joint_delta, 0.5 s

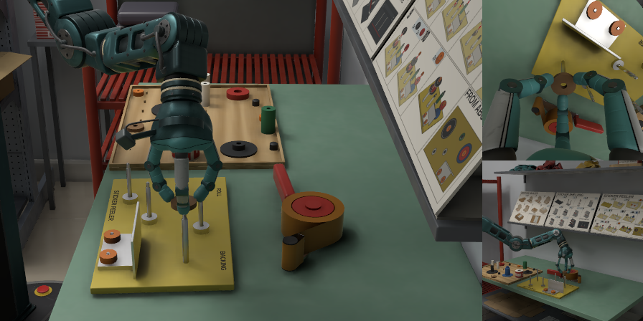R joints 26 49 62 -26 -80 -141, 589 -298 135, 0 1 -100, -38 92 1, 35, tips 0 -25 152, 24 14 152, -22 13 152. Torso joints 673. Base. Camera 1012 -1202 688, -31 84 -44, 94 35 1

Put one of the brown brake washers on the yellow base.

R499486461494548525485t500503499i495497498m504497499 B500500500
